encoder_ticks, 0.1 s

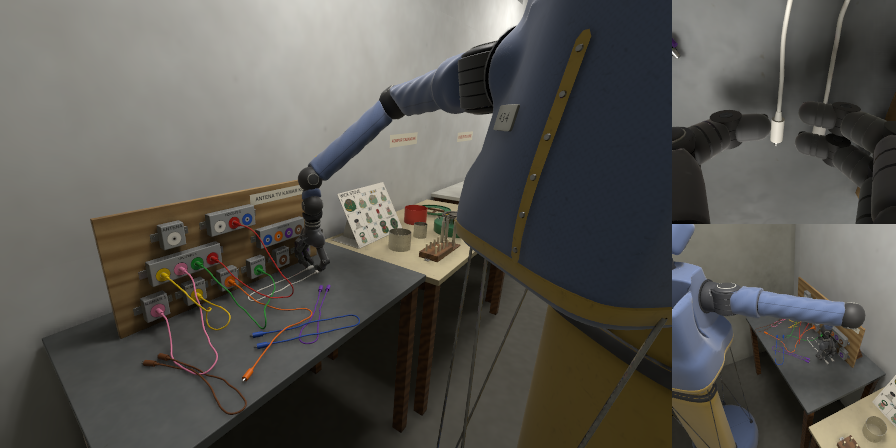R joints 80 89 -119 104 -53 -15 152, 435 -737 35, 1 -10 -100, 65 -76 8, 22, tips 0 -23 159, 15 22 160, -15 21 160. Torso joints 880. Base. Camera 501 461 610, -13 -94 -31, -99 13 0
2955,3061,698,3237,1450,1874,3776,22,0,-23,159,15,22,160,-15,21,160,880,0,0,2048

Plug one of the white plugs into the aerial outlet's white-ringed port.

2948,3056,695,3232,1459,1876,3781,22,0,-24,159,15,22,159,-15,22,160,880,0,0,2048
